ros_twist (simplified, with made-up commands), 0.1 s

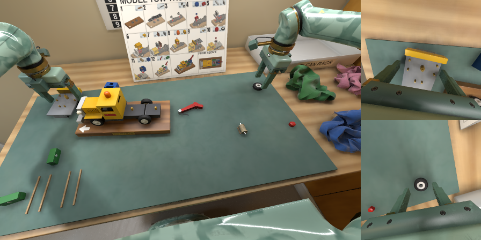R 567 -410 50, 0 0 -100, 99 -13 0, 57. L 612 344 34, 1 0 -100, -15 -99 0, 101. Base. Head -10 55. Camera 165 -12 435, 57 -10 -82, -17 -98 0

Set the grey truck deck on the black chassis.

right_twist: {linear: {x: 0.000, y: 0.000, z: 0.000}, angular: {x: 0.00, y: 0.00, z: 0.00}}
right_gripper: {position: 0.057}
left_twist: {linear: {x: 0.000, y: 0.000, z: 0.000}, angular: {x: 0.00, y: 0.00, z: 0.00}}
left_gripper: {position: 0.101}
cmd_vel: {linear: {x: 0.000, y: 0.000}, angular: {z: 0.00}}
head: {pan: 0.00, tilt: 0.00}
